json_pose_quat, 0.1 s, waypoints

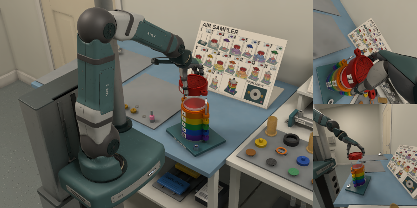R 23 466 249, 15 3 -99, -26 97 -1, 96, tips 16 -4 125, 21 112 119, 4 112 122. Base. Camera 882 -575 1085, -59 58 -56, 73 68 -6
{"arm": {"position": [0.023, 0.466, 0.249], "rotation": [0.076, -0.132, 0.988, 0.007], "gripper": 0.096, "thumb": [0.016, -0.004, 0.125], "index": [0.021, 0.112, 0.119], "middle": [0.004, 0.112, 0.122]}, "base": [0.000, 0.000, 0.000]}

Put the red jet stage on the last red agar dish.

{"arm": {"position": [0.027, 0.469, 0.229], "rotation": [0.088, -0.145, 0.985, 0.011], "gripper": 0.085, "thumb": [0.016, 0.030, 0.126], "index": [0.020, 0.091, 0.124], "middle": [0.006, 0.096, 0.124]}, "base": [0.000, 0.000, 0.001]}
